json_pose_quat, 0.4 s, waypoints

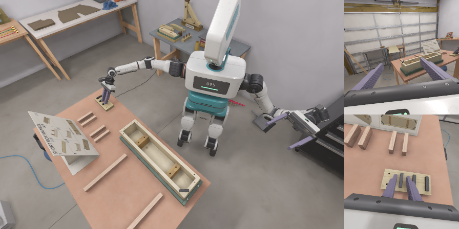R 236 -804 46, 54 -25 -81, -42 -91 0, 31. L 352 372 341, 67 -74 -7, -74 -68 1, 128. Base. Camera 857 22 1015, -55 -21 -81, -32 95 -2
{"right": {"position": [0.236, -0.804, 0.046], "rotation": [0.067, 0.928, -0.205, 0.304], "gripper": 0.031}, "left": {"position": [0.352, 0.372, 0.341], "rotation": [0.279, 0.672, -0.290, 0.621], "gripper": 0.128}, "base": [0.000, 0.000, 0.000]}

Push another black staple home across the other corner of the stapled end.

{"right": {"position": [0.237, -0.804, 0.041], "rotation": [0.066, 0.930, -0.200, 0.302]}, "left": {"position": [0.353, 0.372, 0.340], "rotation": [0.278, 0.673, -0.290, 0.621]}}
